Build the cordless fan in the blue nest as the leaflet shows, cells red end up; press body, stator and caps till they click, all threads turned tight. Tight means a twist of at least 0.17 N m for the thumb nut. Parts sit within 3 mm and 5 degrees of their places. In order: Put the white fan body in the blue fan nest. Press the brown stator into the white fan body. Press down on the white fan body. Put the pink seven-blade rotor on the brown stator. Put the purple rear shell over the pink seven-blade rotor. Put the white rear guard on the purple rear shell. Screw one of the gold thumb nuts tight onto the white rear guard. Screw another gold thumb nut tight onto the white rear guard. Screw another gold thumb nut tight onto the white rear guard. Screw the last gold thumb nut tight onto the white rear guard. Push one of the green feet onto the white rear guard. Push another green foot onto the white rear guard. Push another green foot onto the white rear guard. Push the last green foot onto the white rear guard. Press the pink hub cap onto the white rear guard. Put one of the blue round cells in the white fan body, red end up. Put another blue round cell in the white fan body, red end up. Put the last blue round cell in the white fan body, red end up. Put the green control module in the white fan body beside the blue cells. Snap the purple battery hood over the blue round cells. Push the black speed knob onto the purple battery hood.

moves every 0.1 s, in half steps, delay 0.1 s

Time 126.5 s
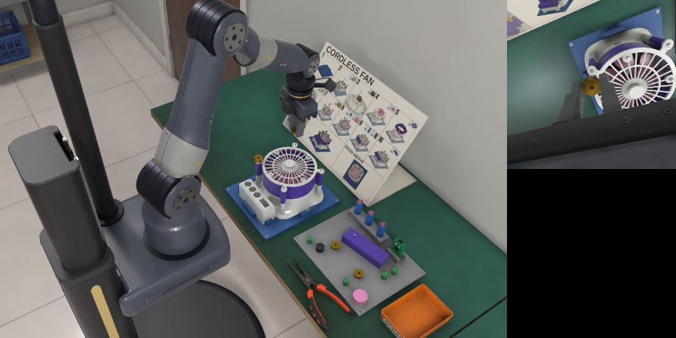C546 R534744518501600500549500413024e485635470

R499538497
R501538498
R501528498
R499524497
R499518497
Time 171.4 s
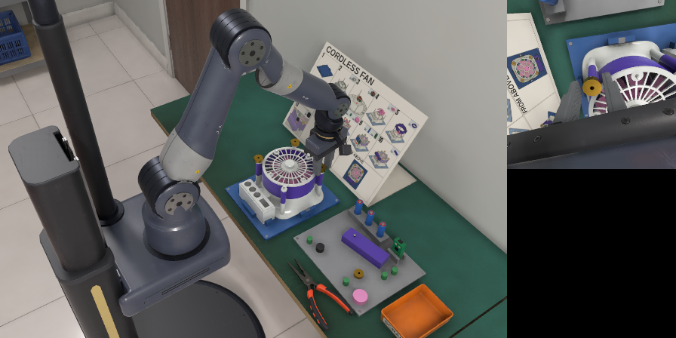C546 R551755492500600500440500420031e496637463

R499498497501398498469
R501500498501436498500
R498500499500476500500
hold
R499500497500508500500
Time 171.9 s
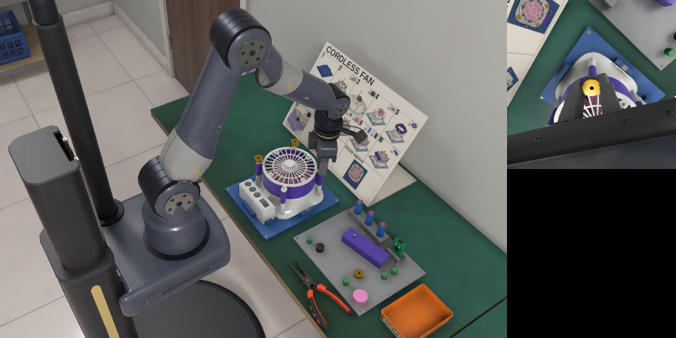C546 R551754492501600500497500400022e496637463

R499500497500548500500
R499500497499590502500
R498500499499610502500
R498500499500610500500
R498500499500612500500
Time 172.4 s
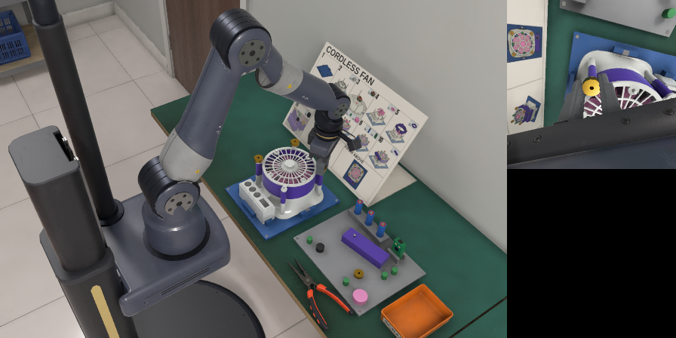C546 R551754492501600500436501423022e496637463

R498500499500614500500
R500500500500612500500
R500500500502612501500
R500500500502614501500
R500500500500612500500
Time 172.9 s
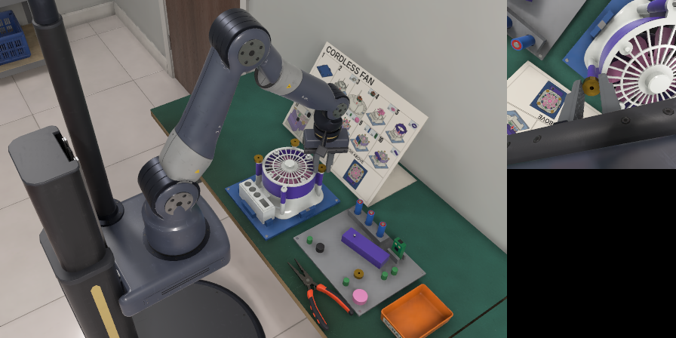C546 R550754491501600500402501518022e496637463

R503500499500610500500
R503500499502612501500
R503500499500612500500
R503500499500612500500
R503500499500612500500
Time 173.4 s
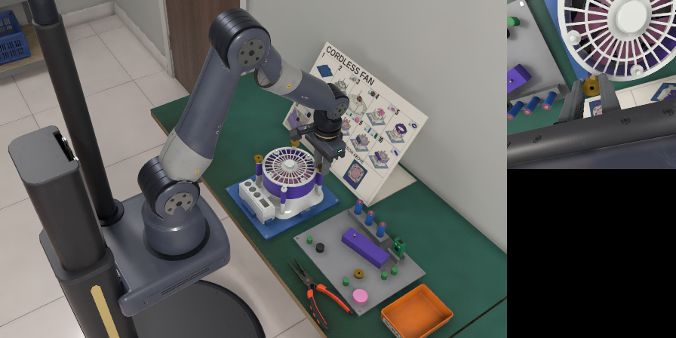C546 R550755492501600500467500594022e496637463

R504500498500612500500
R504500498500612500500
R502500497500612500500
R502500497500612500500
R502500497500612500500
